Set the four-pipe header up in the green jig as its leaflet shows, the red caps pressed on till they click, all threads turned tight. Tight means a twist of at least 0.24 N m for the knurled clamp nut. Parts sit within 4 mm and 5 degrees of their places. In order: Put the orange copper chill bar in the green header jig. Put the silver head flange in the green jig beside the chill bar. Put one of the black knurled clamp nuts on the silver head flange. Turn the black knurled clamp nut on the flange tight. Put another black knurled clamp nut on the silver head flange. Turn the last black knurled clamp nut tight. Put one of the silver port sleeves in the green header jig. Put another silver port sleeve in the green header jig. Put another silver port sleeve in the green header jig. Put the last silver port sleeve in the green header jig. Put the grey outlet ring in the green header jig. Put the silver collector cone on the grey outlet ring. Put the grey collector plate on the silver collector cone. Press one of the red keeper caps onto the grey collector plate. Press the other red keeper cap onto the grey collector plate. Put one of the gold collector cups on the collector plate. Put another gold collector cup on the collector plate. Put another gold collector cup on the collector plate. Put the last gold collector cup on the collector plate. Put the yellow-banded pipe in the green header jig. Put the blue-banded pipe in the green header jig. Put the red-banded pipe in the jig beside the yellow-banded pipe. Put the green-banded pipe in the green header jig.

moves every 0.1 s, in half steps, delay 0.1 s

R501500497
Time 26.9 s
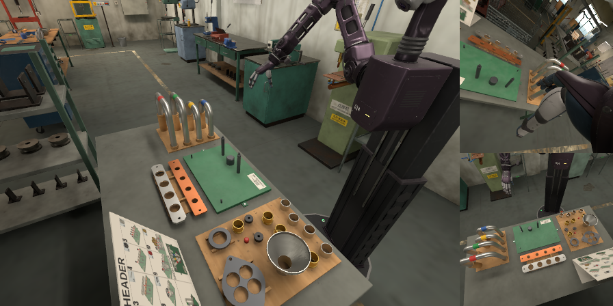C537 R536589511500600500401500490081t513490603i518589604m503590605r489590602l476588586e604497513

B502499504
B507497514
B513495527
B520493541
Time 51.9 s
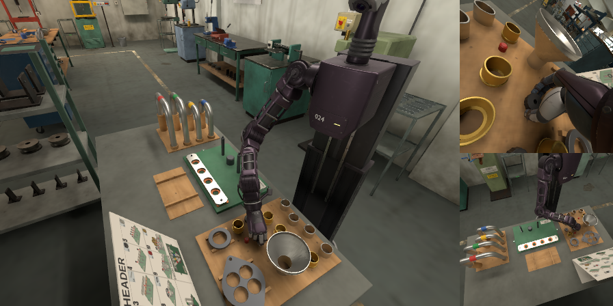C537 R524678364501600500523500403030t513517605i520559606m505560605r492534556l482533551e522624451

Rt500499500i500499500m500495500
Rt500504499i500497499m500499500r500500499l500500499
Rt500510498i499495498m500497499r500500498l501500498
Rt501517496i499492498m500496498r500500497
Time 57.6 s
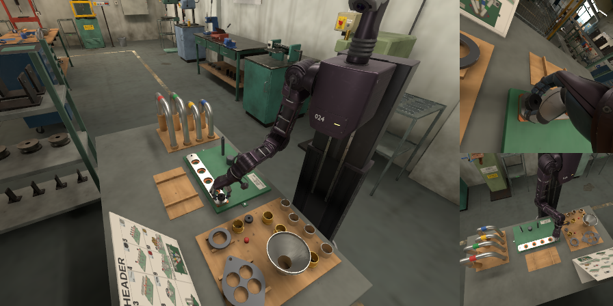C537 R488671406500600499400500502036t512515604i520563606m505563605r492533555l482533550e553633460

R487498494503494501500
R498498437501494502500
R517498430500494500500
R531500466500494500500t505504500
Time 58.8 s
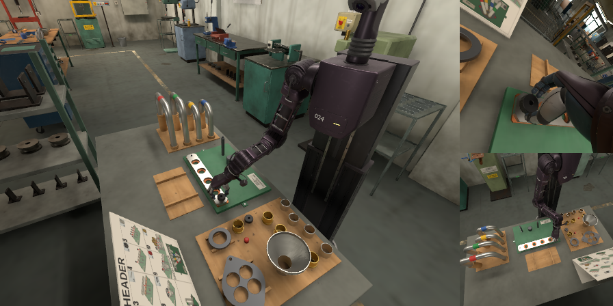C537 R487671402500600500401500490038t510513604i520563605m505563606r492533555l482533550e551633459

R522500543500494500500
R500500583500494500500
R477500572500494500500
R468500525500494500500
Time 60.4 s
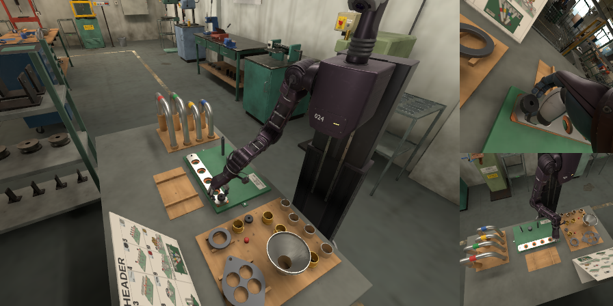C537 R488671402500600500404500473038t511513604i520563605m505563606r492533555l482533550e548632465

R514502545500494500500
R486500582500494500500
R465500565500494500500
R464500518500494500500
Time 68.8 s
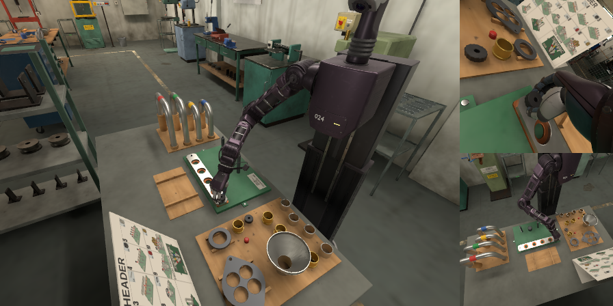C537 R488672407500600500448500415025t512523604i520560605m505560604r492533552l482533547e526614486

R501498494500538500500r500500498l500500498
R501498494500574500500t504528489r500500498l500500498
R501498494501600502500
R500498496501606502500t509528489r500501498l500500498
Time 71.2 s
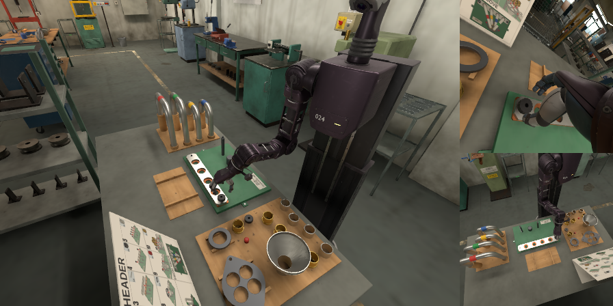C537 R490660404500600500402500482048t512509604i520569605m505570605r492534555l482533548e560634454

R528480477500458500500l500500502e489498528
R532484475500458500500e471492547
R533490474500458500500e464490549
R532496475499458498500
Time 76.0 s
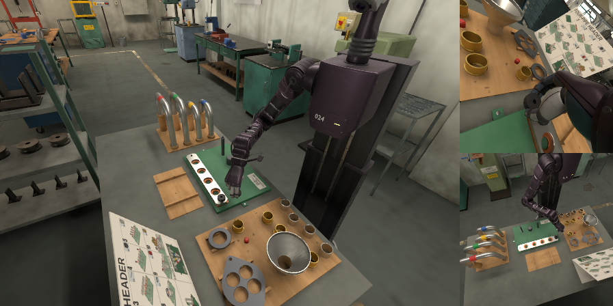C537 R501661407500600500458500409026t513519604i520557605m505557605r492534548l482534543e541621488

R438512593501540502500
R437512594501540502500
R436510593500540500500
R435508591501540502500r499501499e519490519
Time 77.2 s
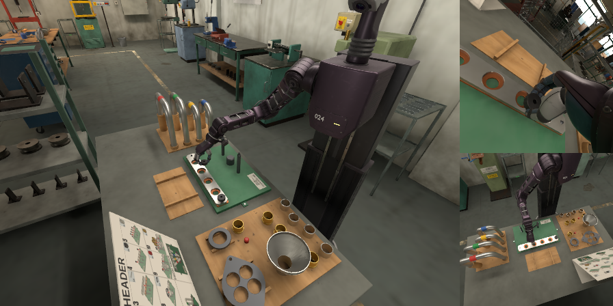C537 R462666461501600500405501468026t511519604i520557605m505557605r491536547l482535543e544614498

R433510589501540502500
R435510588503540501500t502515496i500494498
R440510581503538501500
R450510567501532502500
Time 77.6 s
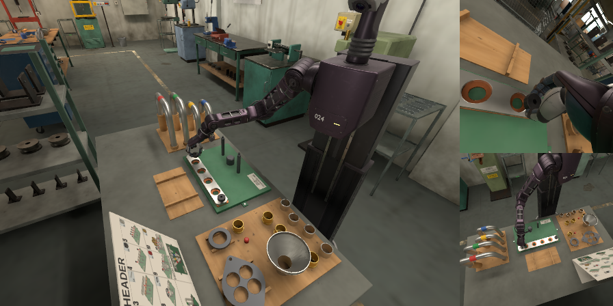C537 R450668479500600500400500494026t512519604i520558605m505558605r491536547l482535543e537614495

R471508540501518502500
R488504515
hold
hold
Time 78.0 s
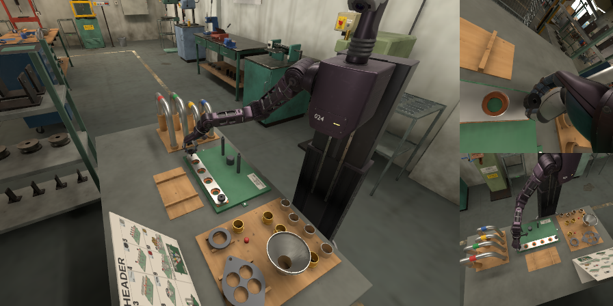C537 R446669484500600500400500502026t512519604i521558605m505558605r491536547l482535543e535614494

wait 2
R501502497
R499504498
R500508500
R502510499500508500500
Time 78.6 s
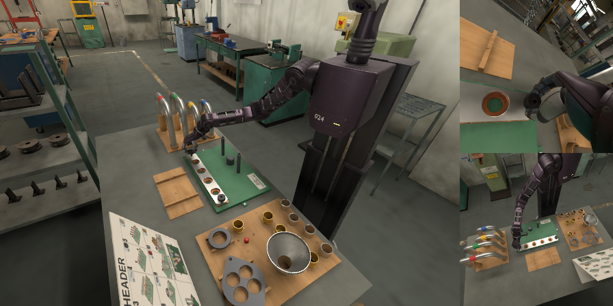C537 R445670484500600500400500502026t512519604i521558605m505558605r491536547l482535543e534614493

R502508499500540500500
R501504497500576500500
R501500497500598500500t503514497m499492497
R501498497502604499500
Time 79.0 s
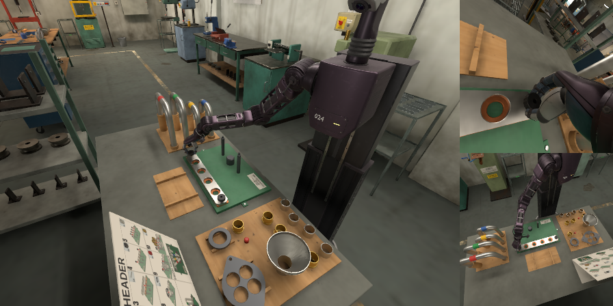C537 R445671484500600499406500533026t511519604i521558605m505558605r491536547l482535543e534621483

R499498498502606499500
R499498498502598499500t502511498i499495499m500494498
R501498497503568501500t501504500i500498500m500498500
Rt500499500i500501500m500502500
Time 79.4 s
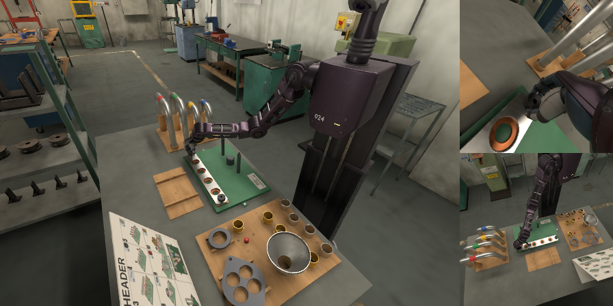C537 R445671484500600499446501584026t512519604i521557605m505557605r491536547l482535543e526624466

Rt501497500i500504500m500503500
R502498499500500500500t501497500i500504500m500503500
hold
Ri500501500m500503500r500500501l500500501
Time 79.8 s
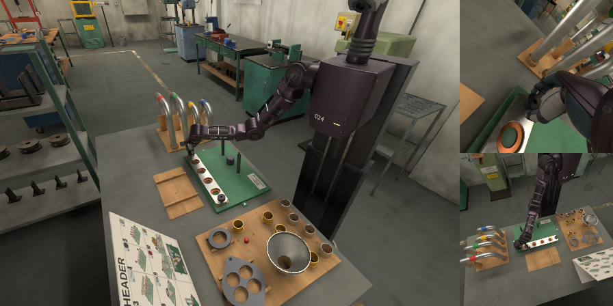C537 R445671484500600500452500588033t512516605i521561605m505560605r491536547l482535543e526624465

Ri500501500r500499503l500499503
Rt501500500i499501500l501497504
Rr500499505l500499503
hold
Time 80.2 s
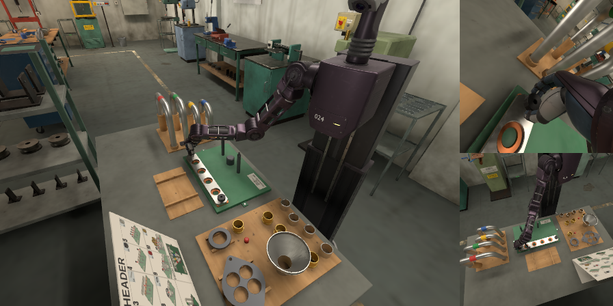C537 R445671484500600500452500588035t512515605i520562605m505563605r491534551l482533546e526624465

Rm501500500r500500503l500500501
Rl501500501
Rr500500502l501500501
R510498508l500500501
R526498526500496500500l500500501
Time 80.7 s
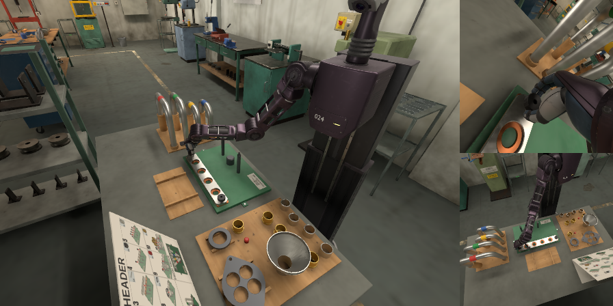C537 R446671485500600500452500588035t513515605i520563605m506563605r491534554l482533548e526624466

R509498518500494500500r500500501l500500501
R463498486500494500500l500500501
R442498456500494500500
R465496449500494500500l501500501
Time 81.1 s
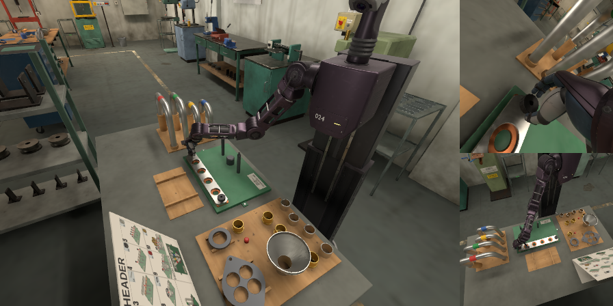C537 R442671484500600500449500586038t510512605i520563605m506563605r491534555l481533549e523622465

R519498474500494500500t503504500
R570498517500494500500t501501500
R572498547501494502500e570522551
R538500552500494500500m498495499
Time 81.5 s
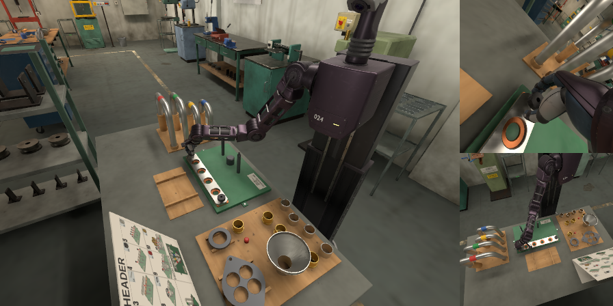C537 R449671485500600500445500584038t513515605i521567605m506565606r491534555l482533550e531626468

R481500519500494500500i499496500
R434500478500494500500
R435500449500494500500l500499501
R470496445500494500500
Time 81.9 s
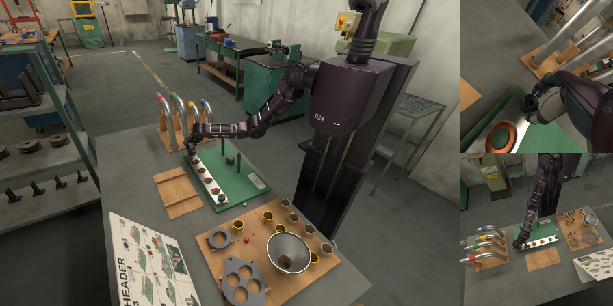C537 R442671483500600500441500581038t511512605i520563605m505563605r491534555l482533550e524622467

R523498476500494500500t502503500
R567498524500494500500
R566498553500494500500
R531500553500494500500
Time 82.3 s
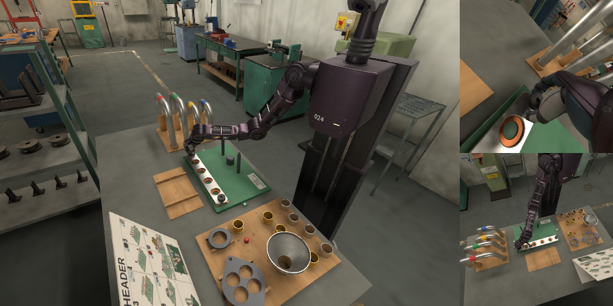C537 R449671485500600500438500579038t513515605i521567606m505564606r491534555l482532550e532625471

R481500519500494500500
R437500471500494500500
R440500443500494500500
R476498444501494502500
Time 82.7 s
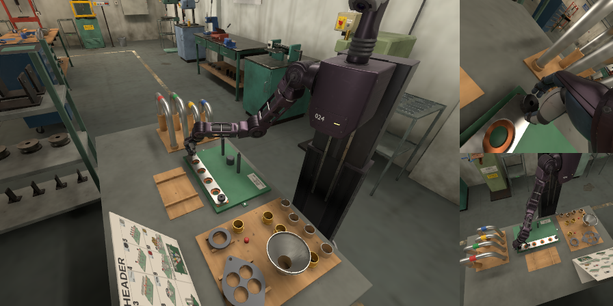C537 R442671483500600500435500576038t511513605i520563605m505563605r491534555l482532550e526623469

R526500481500494500500
R565498528500494500500
R560498557500494500500e559508555
R527500554500494500500
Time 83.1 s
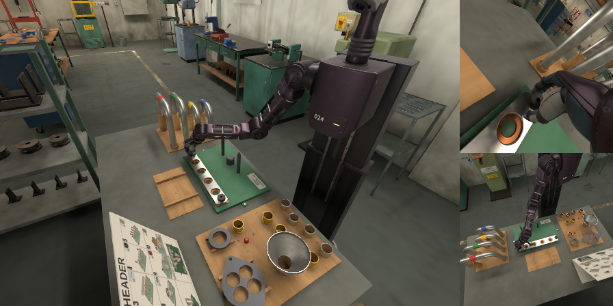C537 R449671485500600500432500573038t513515605i521567606m505564606r491534555l482532550e534625473

R478498518500494500500
R439498467500494500500
R444500438500494500500
R480498442500494500500
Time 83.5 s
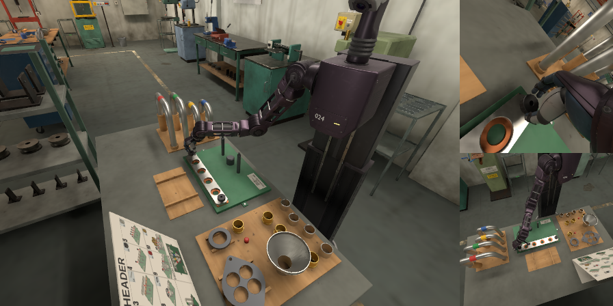C537 R442671483500600500429500570038t510513605i520563605m505563605r491534555l482532550e527623471

R527500483500494500500t503503500
R562498534500494500500t501501500
R557498561500494500500
R522500557500494500500
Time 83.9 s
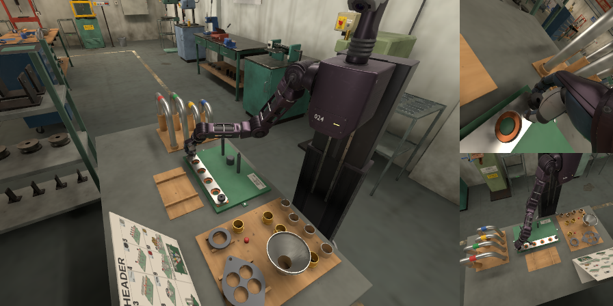C537 R449671485501600500426500567038t513515605i521567606m505564606r491534555l482532550e535625475

R477500517500494500500
R443500463500494500500
R451498434500494500500
R485496439501494502500
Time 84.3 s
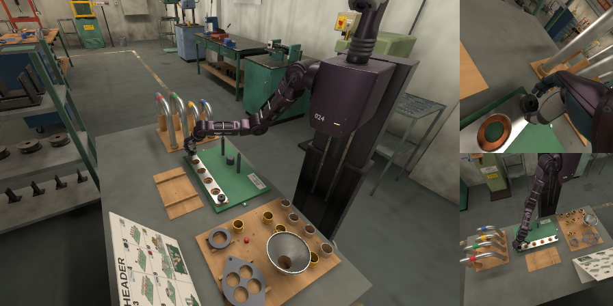C537 R442671482501600500423501564038t511512605i520563605m505563605r491534555l482532550e528623473

R527500483500494500500
R558500539500494500500
R550498568498494501500e549498559
R519500559500494500500
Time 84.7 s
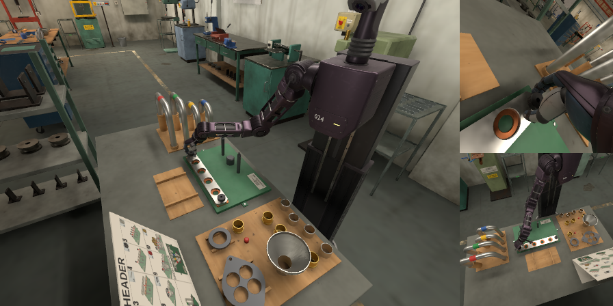C537 R449671486500600500420500560038t513515605i521566606m505564605r491534555l482532550e536624478

R477500512500494500500
R446500456500494500500
R455498429500494500500
R489496438500494500500
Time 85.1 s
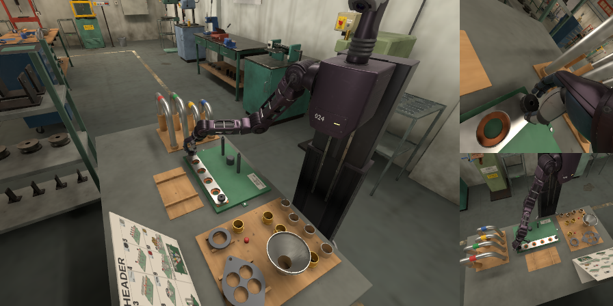C537 R442671482500600500418500557038t511513605i520563605m505563605r491534555l482532550e529622475

R529500486500494500500
R554500544500494500500
R545498571500494500500
R512500561500494500500
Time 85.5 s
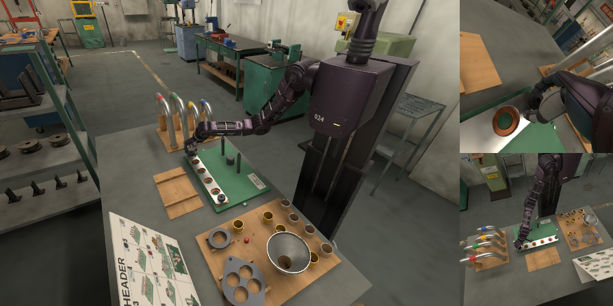C537 R449671486501600500415500553038t513515605i521567606m505565606r491534555l482532550e536623480

R476500511500494500500
R450498451500494500500
R460498426500494500500
R494498438501494502500
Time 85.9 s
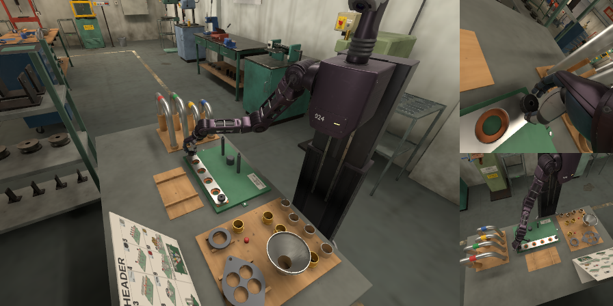C537 R442671482501600500413501550038t511513605i520563605m505563605r491534555l482532550e530622477

R530500488501494502500
R553500550500494500500
R538498575500494500500e536486560
R506500562499494498500
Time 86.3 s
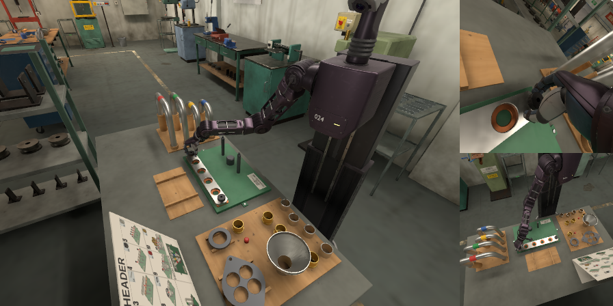C537 R448671486500600500411500546038t513515605i521567606m505565606r491534555l482532550e537622483

R474500507500494500500
R454498446500494500500
R467500422500494500500
R501498438500494500500
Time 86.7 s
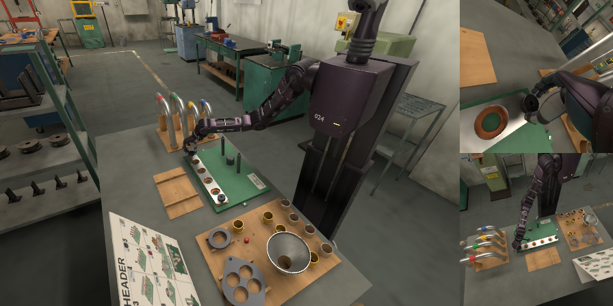C537 R443671481500600500409500542038t511513605i520563605m505563605r491534555l482532550e531621480

R531500492500494500500
R546498554500494500500
R532498577500494500500
R501500561500494500500
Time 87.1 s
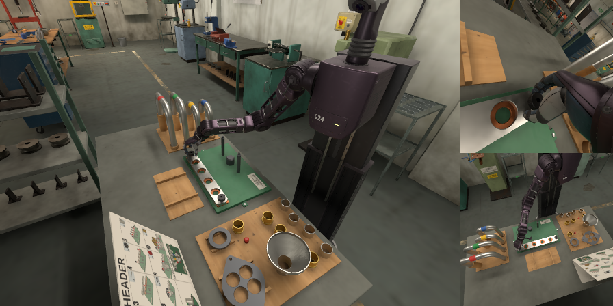C537 R448671486500600500408500538038t513515605i521567606m505564606r491534555l482532550e537621486

R473500505500494500500
R459498443500494500500
R475498419500494500500
R505498437501494502500
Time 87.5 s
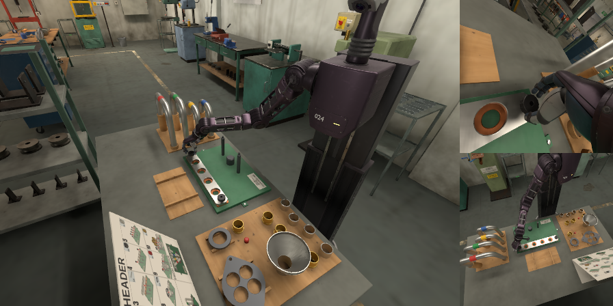C537 R443671481501600500406501534038t511513605i520563605m505563605r491534555l482532550e532620482

R530500495501494502500
R542500556500494500500
R534498576
R521500553
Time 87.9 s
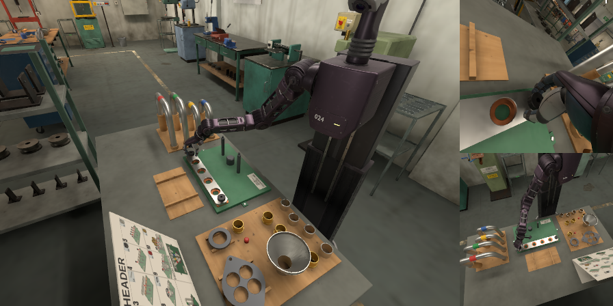C537 R448671486500600500405500531038t513515605i521567606m505565606r491534555l482532550e538620488

R510500520500500500500
hold
hold
R483498503500498500500
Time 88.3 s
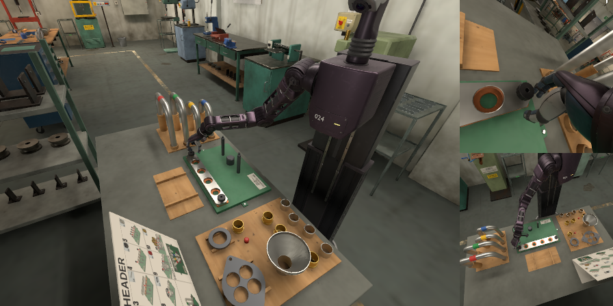C537 R450672489500600500405500531036t513515605i520563605m505563605r491534555l482532550e539619489

R467498500500494500500
R460498464500494500500
R470500422500494500500
R498500426500494500500
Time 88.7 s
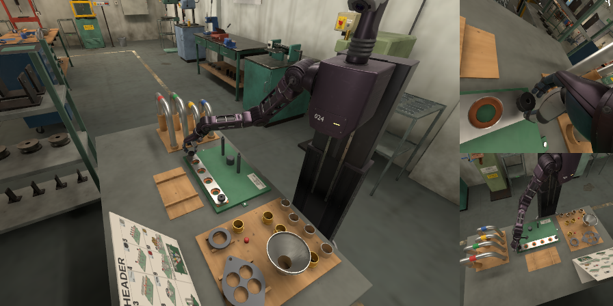C537 R444672483501600500404501527039t509512605i520563605m505563605r491534555l482532550e533619485

R523498462500494500500t504504500
R537500529500494500500t501502500
R530498578500494500500
R503500576500494500500
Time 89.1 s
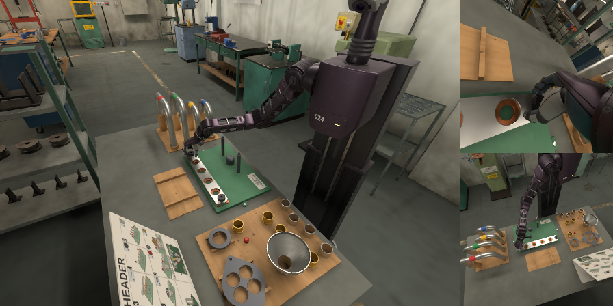C537 R447671484500600500403500523038t513516605i521566606m505566606r491534555l482532550e537619489

R480502536500494500500
R467498466500494500500
R476498421502494499500
R502498425500494500500e499512479
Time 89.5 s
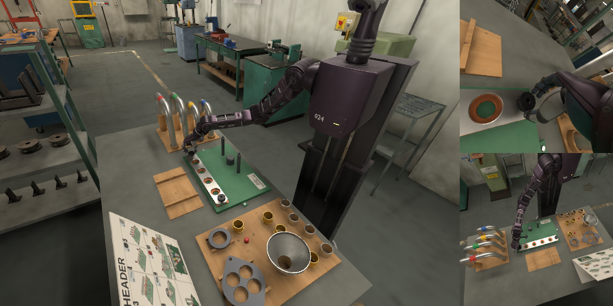C537 R444672483501600500402501519039t509512605i520563605m505563605r491534555l482532550e532618488

R524498463501494502500
R535500532500494500500
R526500578500494500500
R498500575500494500500
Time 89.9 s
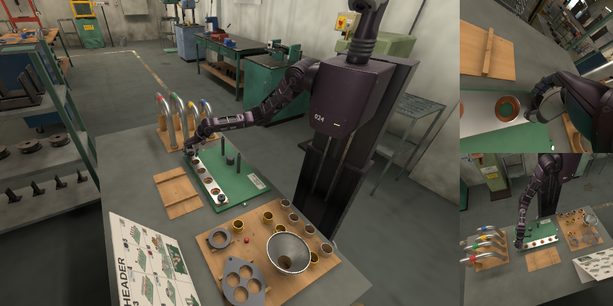C537 R447671484500600500401500514038t513515605i521565606m505567606r491534555l482532550e536617492

R477502536500494500500m500496499
R471498466500494500500m500499500
R482498419502494499500
R510498425502494499500
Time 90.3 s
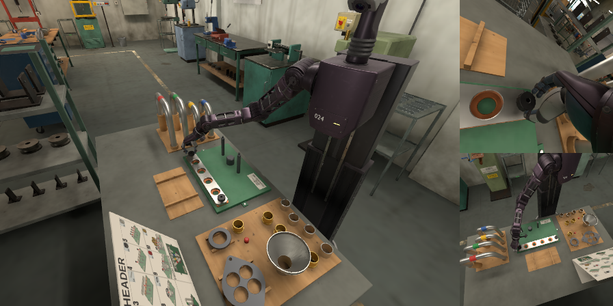C537 R444672483501600500401501510039t508512605i520563605m505563605r491534555l482532550e532616490

R528496466500494500500
R531500535498494501500
R518500576498494501500
R497502552500494500500
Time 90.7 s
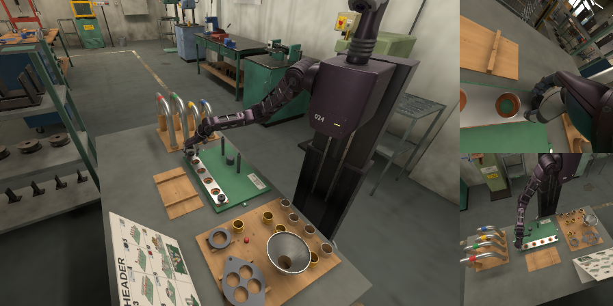C537 R447672484500600500400500506038t513515605i521565605m506567606r491534555l482532550e536615494

R488504500502494499500
R487500473t500505500i499500500m500501500
Ri500502500
Rt500505500
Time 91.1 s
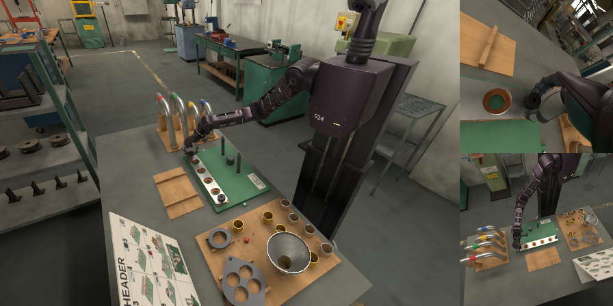C537 R446672484500600500400500503034t513518605i520565605m505564606r491534555l482532550e534614493

R502500499t500503499i500498499m500498499
Rt501512497i500492499m500493498r500500499l500501498
Rt502522493i499488498m500488497r500500497l501500498
Rt503528490i499486498m500487496l501500498
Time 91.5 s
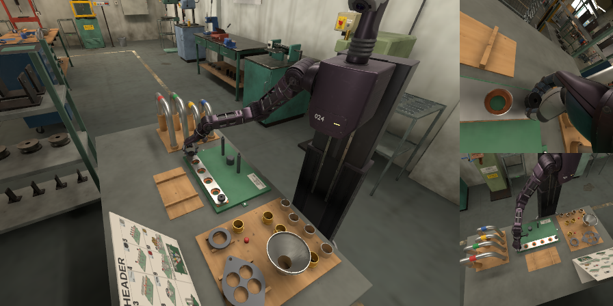C537 R446672484501600500400501503027t513521604i520560605m505560604r491534554l482533549e534614493

Rt503527490l501500498
R499498498500520500500t503528489i499488497m500487496r500500498l501500498
R499498498500558500500r500500498
R499498498500590500500m499487496r500500498l500500498
